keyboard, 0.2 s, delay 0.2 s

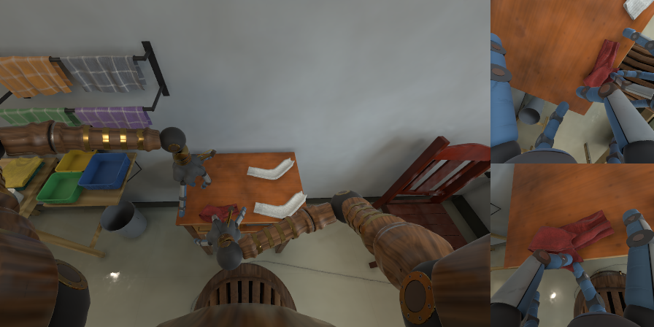R -115 863 279, -23 78 59, 50 61 -62, 2, tips 0 -13 176, 125 0 173, -1 8 176, -124 0 173. L -210 733 412, 8 100 -2, 96 -8 -27, 28, tips 0 24 179, 146 0 157, 0 -24 179, -144 0 160. Base. Head 0 54. Camera 861, 0 81 58, 100 0 0

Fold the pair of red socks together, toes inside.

R> r2 w1 x2 index 3 0 -2 ring -4 0 -2
